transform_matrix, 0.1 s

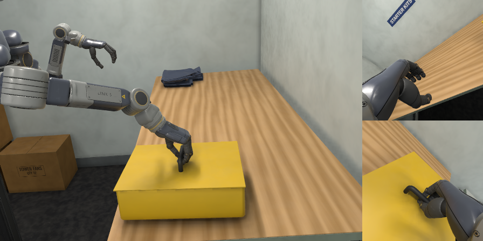R 548 -398 133, 0 0 -100, 97 -24 0, 0, tips 17 53 119, 22 58 125, 4 45 121, -12 53 119, -27 55 109. L 449 285 330, 32 -8 -94, -91 24 -33, 46, tips 15 -16 124, 21 -77 126, 4 -78 126, -13 -78 121, -28 -80 109. Base. Camera 278 -1286 639, 28 88 -38, 94 -34 -8
right matrix: 0.241 0.971 -0.003 0.548 0.971 -0.241 -0.002 -0.398 -0.002 -0.002 -1.000 0.133; gripper: 0.000; thumb: 0.017 0.053 0.119; index: 0.022 0.058 0.125; middle: 0.004 0.045 0.121; ring: -0.012 0.053 0.119; little: -0.027 0.055 0.109
left matrix: -0.252 -0.912 0.325 0.449 -0.968 0.239 -0.082 0.285 -0.003 -0.335 -0.942 0.330; gripper: 0.046; thumb: 0.015 -0.016 0.124; index: 0.021 -0.077 0.126; middle: 0.004 -0.078 0.126; ring: -0.013 -0.078 0.121; little: -0.028 -0.080 0.109
base: 0.000 0.000 0.000

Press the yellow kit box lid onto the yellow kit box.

right matrix: 0.241 0.971 0.000 0.548 0.971 -0.241 -0.004 -0.398 -0.004 0.001 -1.000 0.136; thumb: 0.020 0.078 0.102; index: 0.019 0.033 0.114; middle: 0.005 0.043 0.119; ring: -0.012 0.052 0.119; little: -0.027 0.054 0.109
left matrix: -0.252 -0.911 0.326 0.448 -0.968 0.238 -0.084 0.285 -0.001 -0.337 -0.942 0.330; index: 0.021 -0.076 0.125; middle: 0.004 -0.078 0.125; ring: -0.013 -0.078 0.122
